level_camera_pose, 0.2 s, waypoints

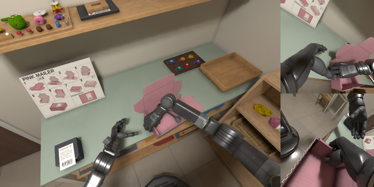R 41 790 319, -1 100 0, -83 -1 -55, 14, tips 15 29 124, 21 58 125, 4 58 125, -13 59 121, -28 56 109. L -86 684 288, 78 33 53, 61 -22 -76, 96, tips 15 10 123, 21 -104 124, 4 -104 125, -13 -105 122, -28 -103 103. Base. Camera 1640, -4 80 60, 100 4 0
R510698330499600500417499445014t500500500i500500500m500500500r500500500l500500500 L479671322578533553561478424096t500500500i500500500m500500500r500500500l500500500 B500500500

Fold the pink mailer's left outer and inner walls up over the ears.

R511699330500600500417500445001t503525490i499484493m501492496r500498499l501498499 L479671322578534553561478424096t500499500r500501500
